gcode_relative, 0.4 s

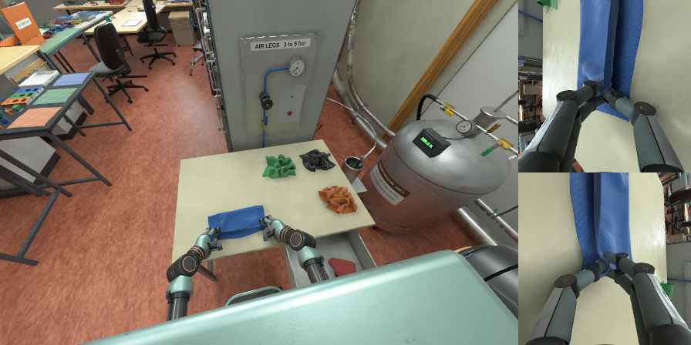R 424 -98 803, 64 43 -64, 71 0 71, 0, tips 0 -4 146, 12 6 148, -12 4 146. L 426 109 803, 65 -37 -66, -71 0 -71, 0, tips 0 4 145, 12 -2 146, -12 -2 147. Base. Head -12 52. Camera 125 -16 1579, 60 -13 -79, -21 -98 0

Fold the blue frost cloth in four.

T1 G91 G1 X-5.3 Y0.1 Z5.3 A0.7 B13.2 C0.6 S32.2
T1 M100 (thumb) 0.0 -49.0 15.3
T1 M100 (index) 0.0 41.1 10.3
T1 M100 (middle) 0.0 41.5 10.3
T2 G91 G1 X-4.9 Y0.2 Z5.1 A-0.6 B12.4 C-0.3 S31.6
T2 M100 (thumb) 0.0 45.0 13.9
T2 M100 (index) 0.0 -37.7 9.2
T2 M100 (middle) 0.0 -47.4 10.9
